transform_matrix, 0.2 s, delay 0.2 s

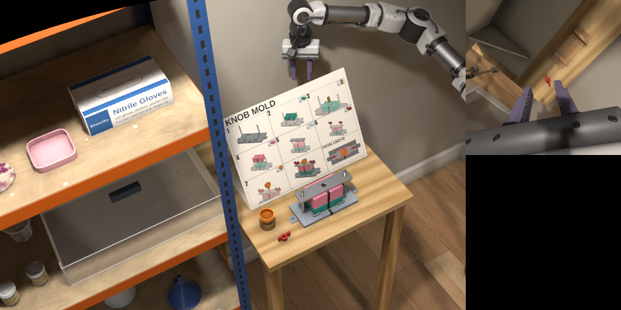R 825 -65 201, -4 14 -99, 99 17 -1, 38. Base. Camera 405 1450 1611, 28 -61 -75, -94 -32 -9
matrix: -0.166 0.985 -0.036 0.825 0.976 0.170 0.139 -0.065 0.143 -0.012 -0.990 0.201; gripper: 0.038
base: 0.000 0.000 0.000

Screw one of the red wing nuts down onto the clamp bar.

matrix: -0.292 0.956 -0.015 0.834 0.956 0.292 0.011 -0.092 0.015 -0.011 -1.000 0.106
